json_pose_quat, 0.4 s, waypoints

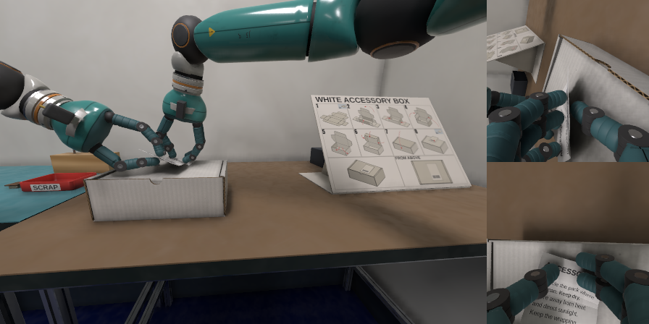R 584 155 904, 25 27 -93, 15 -96 -24, 16, tips 0 -17 145, 12 16 146, -12 16 146. L 505 176 914, 25 -83 -50, -31 42 -85, 4, tips 0 11 146, 12 -9 147, -12 -11 147. Base. Head 0 12. Camera 188 0 967, 98 0 -21, 0 -100 0
{"right": {"position": [0.584, 0.155, 0.904], "rotation": [0.130, -0.980, -0.056, -0.137], "gripper": 0.016, "thumb": [0.000, -0.017, 0.145], "index": [0.012, 0.016, 0.146], "middle": [-0.012, 0.016, 0.146]}, "left": {"position": [0.505, 0.176, 0.914], "rotation": [0.029, -0.199, 0.842, -0.500], "gripper": 0.004, "thumb": [0.000, 0.011, 0.146], "index": [0.012, -0.009, 0.147], "middle": [-0.012, -0.011, 0.147]}, "base": [0.000, 0.000, 0.000], "head": [-0.001, 0.212]}

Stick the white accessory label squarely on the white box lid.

{"right": {"position": [0.586, 0.152, 0.891], "rotation": [0.127, -0.981, -0.055, -0.136], "gripper": 0.031, "index": [0.012, 0.016, 0.147], "middle": [-0.012, 0.046, 0.151]}, "left": {"position": [0.506, 0.176, 0.913], "rotation": [0.028, -0.199, 0.842, -0.500], "gripper": 0.000, "thumb": [0.000, 0.003, 0.143], "index": [0.012, -0.001, 0.144], "middle": [-0.012, -0.004, 0.145]}, "head": [-0.004, 0.214]}
